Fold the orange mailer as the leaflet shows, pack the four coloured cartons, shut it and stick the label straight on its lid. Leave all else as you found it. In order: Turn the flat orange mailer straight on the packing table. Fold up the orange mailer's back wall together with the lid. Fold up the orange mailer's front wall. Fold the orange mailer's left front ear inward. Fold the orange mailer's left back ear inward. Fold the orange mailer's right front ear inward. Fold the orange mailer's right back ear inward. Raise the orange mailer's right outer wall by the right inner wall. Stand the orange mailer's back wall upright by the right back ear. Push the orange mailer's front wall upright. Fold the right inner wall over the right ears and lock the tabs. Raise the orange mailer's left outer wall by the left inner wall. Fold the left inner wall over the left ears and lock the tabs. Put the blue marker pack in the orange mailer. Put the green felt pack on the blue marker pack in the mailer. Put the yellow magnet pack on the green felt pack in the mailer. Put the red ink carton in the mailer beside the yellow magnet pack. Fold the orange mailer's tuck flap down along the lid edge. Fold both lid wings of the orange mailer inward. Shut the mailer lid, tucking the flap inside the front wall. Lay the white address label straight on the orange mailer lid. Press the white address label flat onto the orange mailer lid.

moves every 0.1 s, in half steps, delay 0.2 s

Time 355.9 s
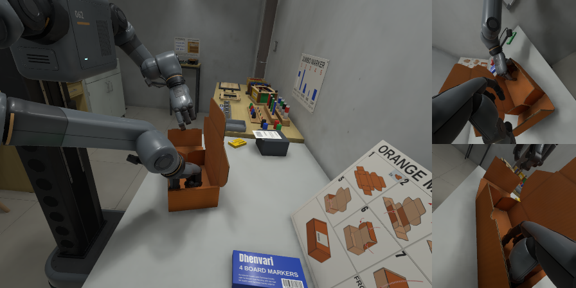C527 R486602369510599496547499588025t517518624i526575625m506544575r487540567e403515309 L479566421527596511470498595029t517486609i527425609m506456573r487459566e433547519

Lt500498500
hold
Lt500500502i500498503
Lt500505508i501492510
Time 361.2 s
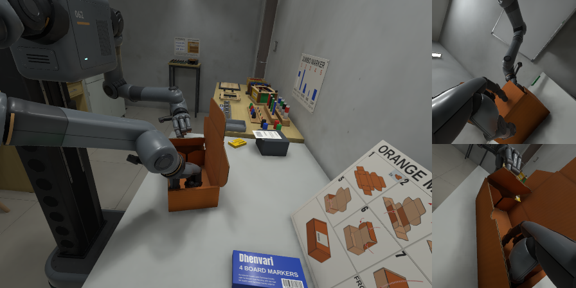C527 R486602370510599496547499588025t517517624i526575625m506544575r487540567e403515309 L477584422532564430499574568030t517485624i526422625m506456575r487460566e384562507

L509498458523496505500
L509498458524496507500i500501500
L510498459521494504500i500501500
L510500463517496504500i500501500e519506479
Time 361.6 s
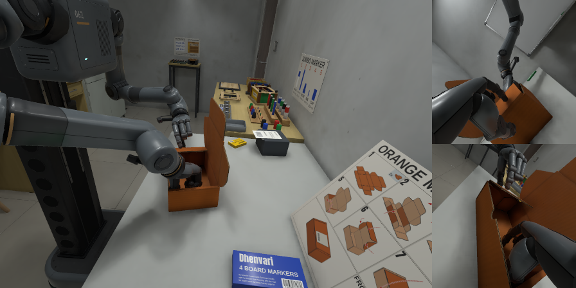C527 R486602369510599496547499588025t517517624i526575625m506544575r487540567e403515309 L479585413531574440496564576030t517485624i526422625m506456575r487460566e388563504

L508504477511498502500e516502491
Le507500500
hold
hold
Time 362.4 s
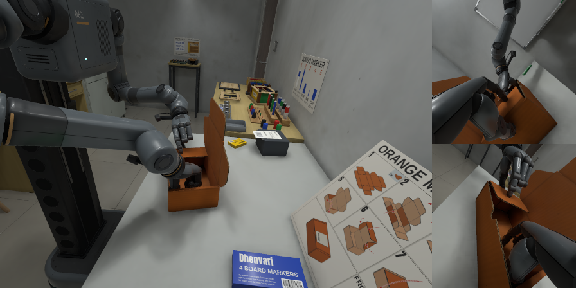C527 R486602369510599496547499588025t517517624i526575625m506544575r487540567e403515309 L480585408530581449492555583030t517486624i526422625m506456575r487460566e392564500

L504512505502498504500t500493499i499506499m500500498r500500499
L505512503501500506500t500492499i499507499m500500497r500500498
L505512503501500506500r500500497
L505512503501500506500t501494500i500507499m500500497
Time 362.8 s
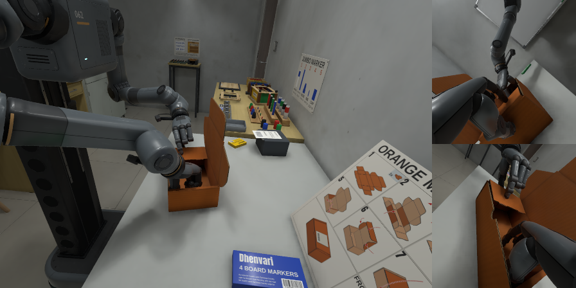C527 R486602369510599496547499588025t517517624i526575625m506544575r487540567e403515309 L480587409528582450490555583026t517483623i526425625m506456574r487460566e391564500

L505512503501500506500i500507499
L506512502501500506500t501496500
L504512501501500506500t501496500i500507499r500500499
Ri501511500 L506510499501500506500
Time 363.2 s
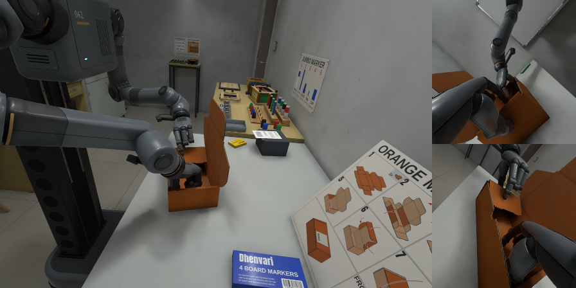C527 R486602369510599496547499588025t517517624i526575625m506544575r487540567e403515309 L480588410525583450488554583019t517478623i526428625m506456571r487460563e392564501

L506510499501500506500
L506510499501500506500t500496499i499506499
Ri501511501 L504508501
L504508501501500503500
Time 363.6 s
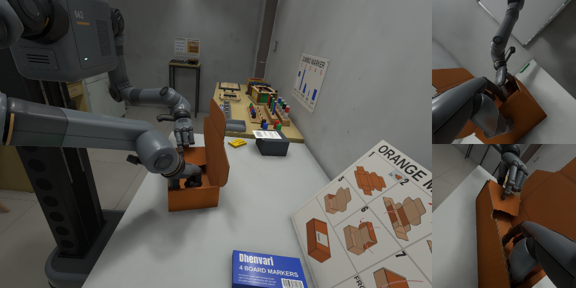C527 R486602369510599496547499588026t517518624i526576624m506544575r487540567e403515309 L480590410522584451486553584017t517476623i526431625m506456571r487460563e393564500

hold
Ri501510502 L504506501499500502500t500497500i499505499
L504506501
L504508501499500502500
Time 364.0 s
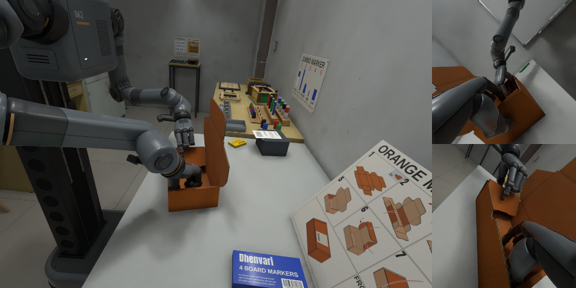C527 R486602369510599496547499588025t517518624i526576624m506544575r487540567e403515309 L480590410521585451485552584014t517475622i525432624m506456571r487460563e393564500

L506508502
L505508503501500503500
Li500507499m500500499
hold
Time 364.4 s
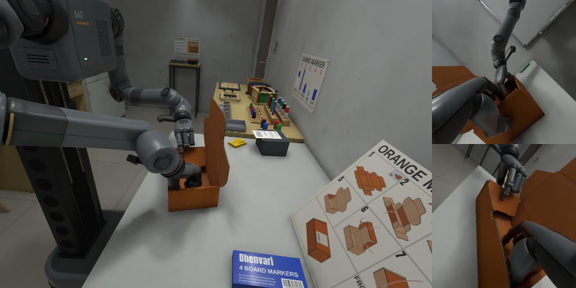C527 R486602369510599496547499588025t517518624i526575625m506544575r487540567e403515309 L480591410520584450484553583013t516474623i525432625m506456571r487460563e393564501

hold
Lt500498500i499509498r500499499
L504502501t500496499i499510497m500500499
Li499511497r500499499
Lt501493499i499513497m500500498r500500499
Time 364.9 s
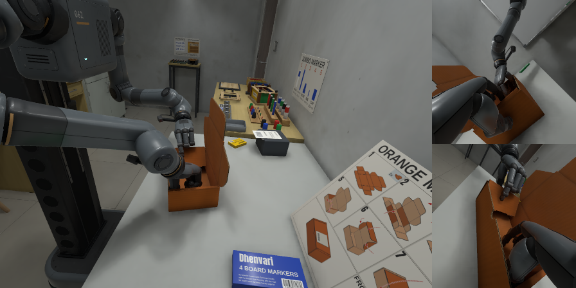C527 R486602369510599496547499588025t517517624i526575625m506544575r487540567e403515309 L480591411520585450484553583013t516473623i525431625m506456570r487459562e394564501

Lt501492498i499514496
Ri501510500 Lt501491498i499514496r500500498
Lt501490498i499515496m500500499
Lt502489498i499516495m500500499
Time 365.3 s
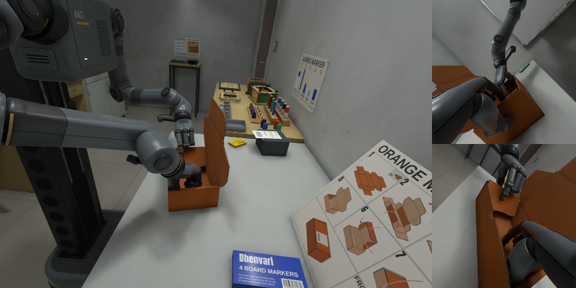C527 R486602369510599496547499588025t517518624i526575625m506544575r487540567e403515309 L480591410520585450484553584011t516472623i525433625m506456568r487459561e394564501

Lt502488497i499518494m500499498r500499499
Lt501487497i498517494r500499499
Lt501487496i499517494r500499498
Ri501509502 Lt501486496i498518494m500500499
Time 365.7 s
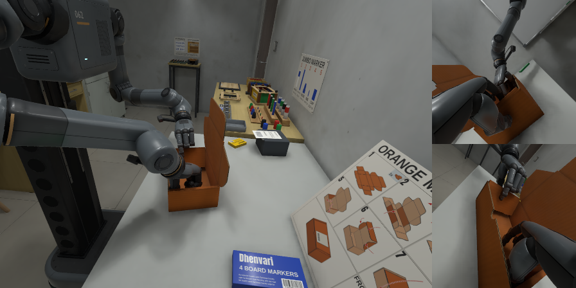C527 R486602369510599496547499588026t517518624i526576624m506544575r487540567e403515309 L480591411520585451484552584006t517469622i525437624m506456567r487458559e393564501

Lt502485496i499519493m500500498
Lr500500499
Lt502485495
hold
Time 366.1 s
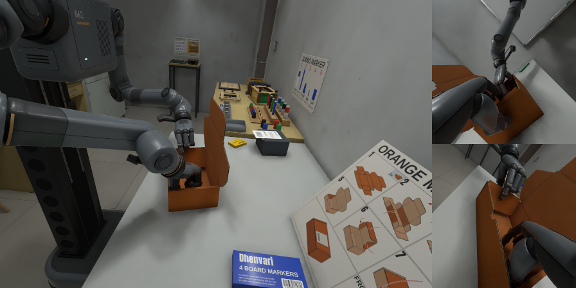C527 R486602370510599496547499588025t517517624i526575625m506544575r487540567e403515309 L480591411520585451484552584005t516468622i525438624m506455565r486457558e393564501

Lt502483494i498521491
L506504499504500501500t502480493i498524490
L504510498509500501500t503478492i498526488
L504514498512502503500t503478492
L504520498514502504500t503477491i498527487
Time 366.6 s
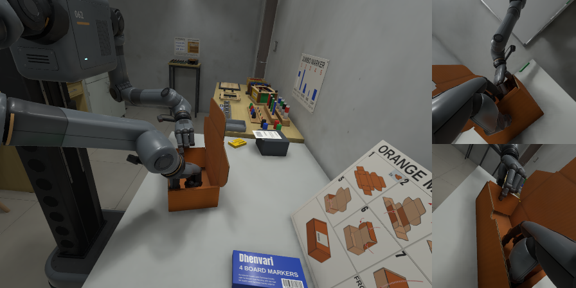C527 R486602370510599496547499588025t517517624i526575625m506544575r487540567e403515309 L480591411520586452483551584004t516468622i525438624m506455564r486457557e394564500

Ri501510500 L504524498514500504500
L504528498515500503500t503477491i498528487
L505530496515502503500
L505534496516502506500t504477491i498525488
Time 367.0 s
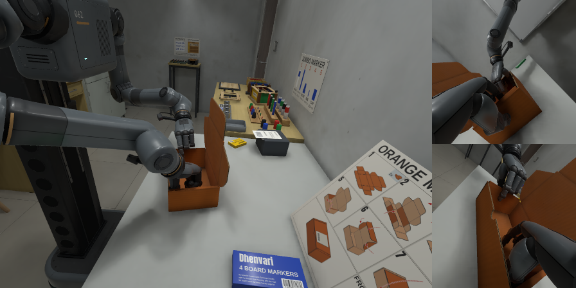C527 R486602370510599496547499588025t517517624i526575625m506544575r487540567e403515309 L480592411518590459482544588001t516465621i525440624m506455564r486457557e395564499

Ri501509501 L505536496516502506500
R499522497 L506538494516502506500
L504540493516502506500
R499524497 L504540493516502506500
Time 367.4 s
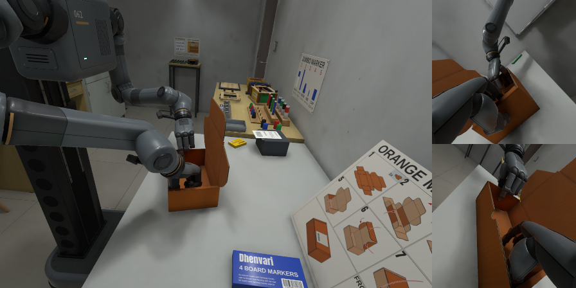C527 R486602369510599495547499588026t517517624i526576625m506544575r487540567e403515309 L480593411517593468482535592000t516463621i524444623m506454563r486457557e397564497

Ri501508501 L504542493514502507500
L503542495513502506500
L505542496
hold
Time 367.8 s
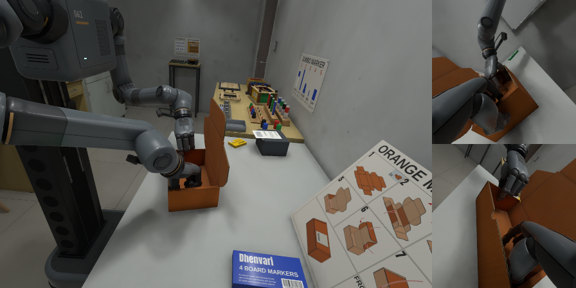C527 R486602369511599496547499588026t517517624i526575625m506544575r487540567e403515309 L480593411516596476481526595000t516463621i524444623m506455562r486457557e400564496

Ri501508502
hold
hold
hold
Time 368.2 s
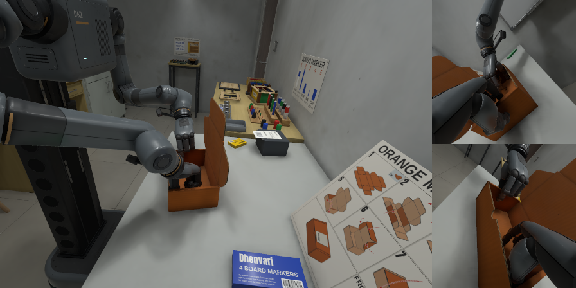C527 R486602369511599496547499588026t517517624i526575625m506544575r487540567e403515309 L480593411515596478481524595000t516463620i524444623m506455562r486457557e400564495

hold
Lt504480493i498520490m500500501
Ri501509500 L505542496507502504500t503485495i499516493
Lt503489497i499512495
L505544496508502506500t502491498i499510496
L505544496508500506500t502493499i499508497
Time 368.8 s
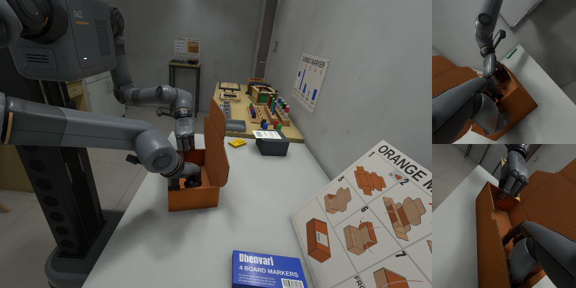C527 R486602369511599496547499588026t517517624i526575625m506544575r487540567e403515309 L480593411515597480481523596000t516463621i524444623m506454562r486457557e401564495

L505542496508500506500t502493499i500506498
L504542498508502506500t502493498
L503542499t502493498i500504498
Ri501507501 L503544499
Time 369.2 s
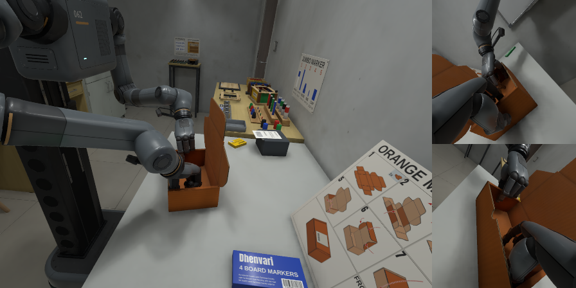C527 R486602369511599496547499588026t517517624i526576625m506544575r487540567e403515309 L480594410515597483481520596000t516466622i524444623m506455560r486457557e401564494

Lt502494499i500503499
L503544499504500508500
hold
Lt501494498
hold
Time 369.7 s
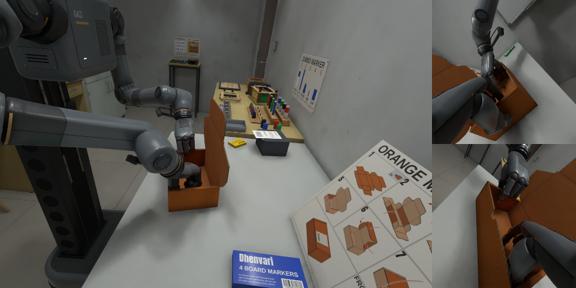C527 R486602369511599496547499588026t517517624i526576625m506544575r487540567e403515309 L480594410515597484481519596001t517467622i524444623m506455559r486457557e402564494

hold
Ri501506501 Lt502490497i500506498
Lt502489497i500507497
Lt502487497i500508497
hold
hold
hold
hold
Ri501506502
hold
hold
hold
hold
R501526496i501507500
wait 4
R501522496 L503542502
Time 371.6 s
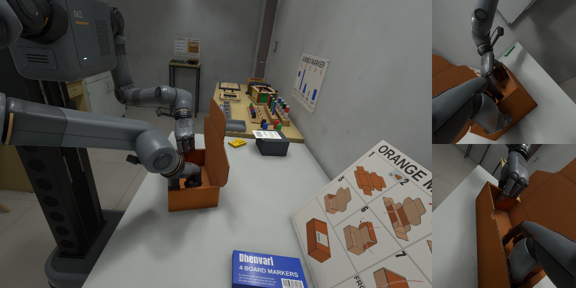C527 R486602370511599496547499588025t517517624i526575625m506544575r487540567e403515309 L480594410515598484481519596000t517467623i524445622m506455559r486457557e402564494

R501518496 L503532502
R503516499 L507526504
R510514507495502504500 L519520510504504505500
R519512515496506502500 L533518519502508504500
R529512524498510503500i501508501 L547516531502508504500t501487496i499510496
R535512530498510503500 L551516536502510504500
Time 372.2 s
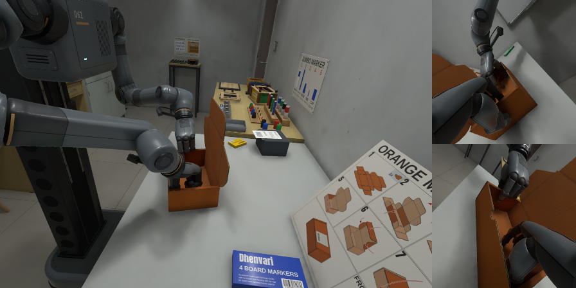C527 R487602370509599495548500588025t517517624i526574625m506544575r487540567e404517310 L481594411514598485483517597000t517465623i524444623m506454561r486457557e405564495

R537510532497510501500 L552516537501510503500
R535510530497512501500i501510501 L552516537501510503500
R535510530497512501500 L551516536502510504500
R534510532499512502500 L551516539502510504500
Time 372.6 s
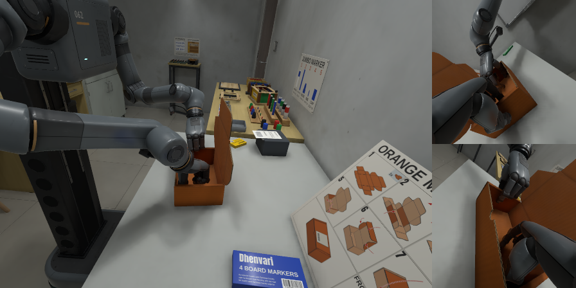C527 R493602376508599494554500584025t517517624i526573625m506544575r487540567e407524314 L491594417512598484490518598000t517464622i524444623m506454561r486457557e414561499

R534510532499512502500 L551514539501510503500
R534510532497510501500 L551514539501512503500
R535510530497510501500 L551514539502512501500
R535510530499512502500 L552514537502510501500t502489496i499512495
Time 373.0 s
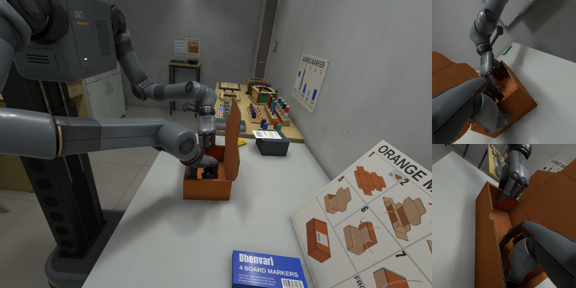C527 R499602382507600494560500580026t517517624i526576625m506544575r487540567e411529318 L499593423511598483496518598000t517464622i524443623m506454561r486457557e421559501

R535510530499512502500 L551514536501510503500
R528510526497510501500i501506500 L543514533502508504500
R517510514i501505500 L526514522
L509514511502502501500
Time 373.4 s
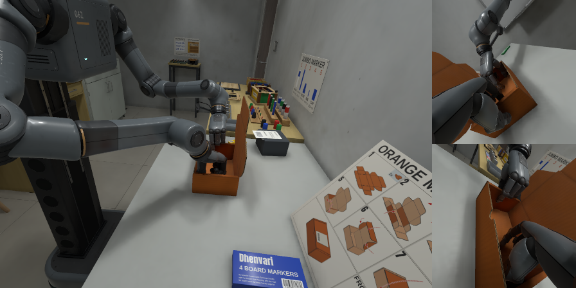C527 R505602389507600493566501575027t517517624i526577625m506544575r487540567e416535324 L509593430510598482504518598000t517464622i524443623m506454561r486457557e430554502

R504510498i500503500
hold
Ri500502501 Lt501494498i499508497m500500501
Ri500502501 L504512505t500499500i500501500
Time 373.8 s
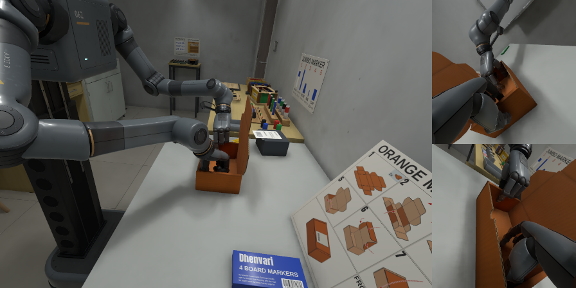C527 R507602391507599493568501574027t517517624i526578625m506544575r487540567e417537326 L512593432509598482506517598000t517464622i524443623m506454561r486457557e433553502

R504504498i500501501 L502508504t500501500i500499500
R504490501499502502500 L502502504t500501500i500499500
R508464503499504502500 L502490504t500502500i500499500
R509428508498506499500i500498500 L501468503t500503500i500498500
R501408506501508498500i500497499 L498448503499496502500t500509500i501491500m500501504r500501503
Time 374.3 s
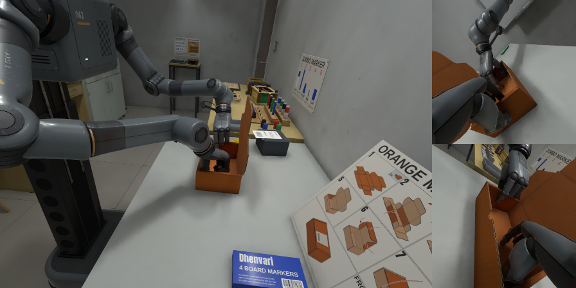C527 R508600391506600493568501573027t517517624i526578626m506544575r487540567e417537326 L512593432509598483506517598002t517466623i525441624m506454562r486457557e433553503

R489404495505514496500 L492444512501490503500t500514501i501486501m500502507r500501505
R475416476508520496500 L488450521504484505500t500513501i501488501m500500507r500501505
R463442451509526501500 L483462532504474508500i501493501m500500506r500501506
R454466431509530508500 L480470542506468509500i500497500m500500505r500501505
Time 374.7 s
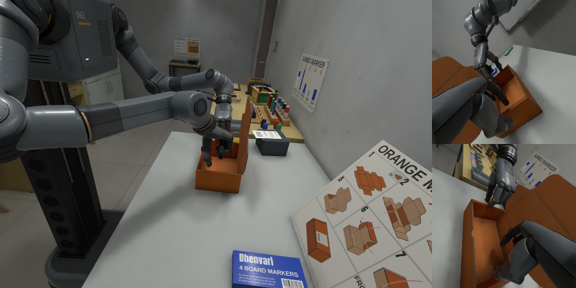C527 R507581391508599494574498567026t517517624i526575625m506544575r487540567e417532322 L511583434508598484501516599016t517476623i526430625m506456567r487459560e433552505

R451480422508530513500 L479472546508464510500m500501504
R458488434506526513500 L481472547508464510500i500499500m500501503
R477494466 L479472546506464509500m500500502r500500501e463512512
R495500489 L483478539504470508500
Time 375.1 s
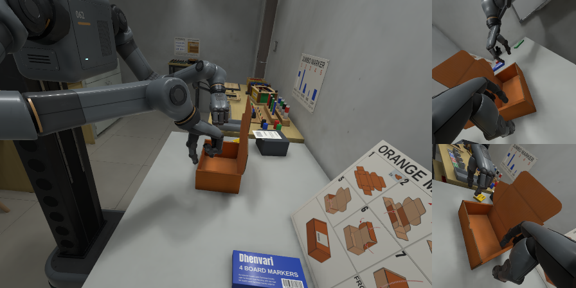C527 R497574376502600499587499550026t517517624i526575625m506544575r487540567e403525314 L507576444505599490476511597024t516482624i526426625m506456573r487460566e426554510

L493490522504484505500
L498498506
hold
R500500500
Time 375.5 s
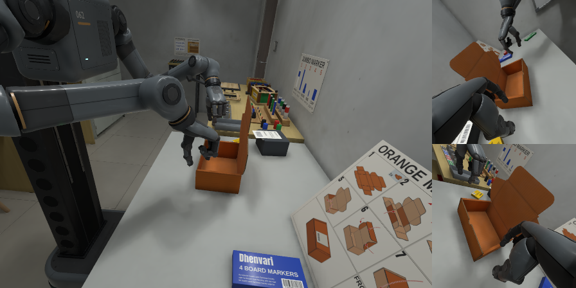C527 R496573374499600500589501546026t517517624i526575625m506544575r487540567e400522312 L504572450502600494459507591025t516482624i526425625m506456575r487460567e420556512

hold
hold
R499498502 L497500501
R497498501
hold
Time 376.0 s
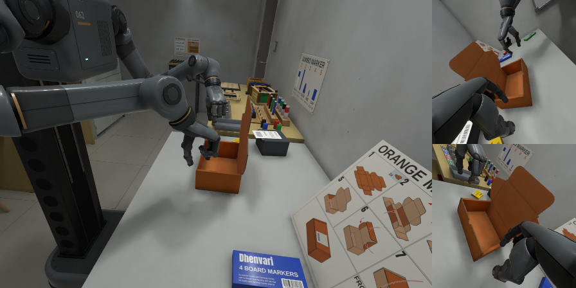C527 R496573374499600500588501547026t517517624i526575625m506544575r487540567e400522312 L504572450501600494460506591025t516482624i526425625m506456575r487460567e421556512

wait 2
Lt500501500i500499500
Lt500505501i501494501m500500506r500501502
Lt500515501i501485501m500494525r500500518
Lt500524500i502476500m500470544r500485543
